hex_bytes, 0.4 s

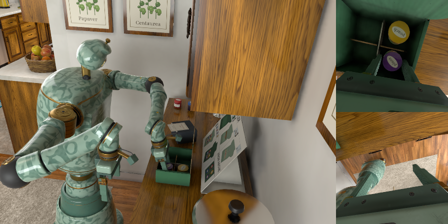R -165 659 714, -1 100 0, -16 0 -99, 110. L 27 806 1000, 27 96 -2, -13 2 -99, 56. Base. Camera 859, 2 47 88, 100 -4 0

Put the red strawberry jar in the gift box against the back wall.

8008008008008008000008B374A5487FD7F57F27DB800800800
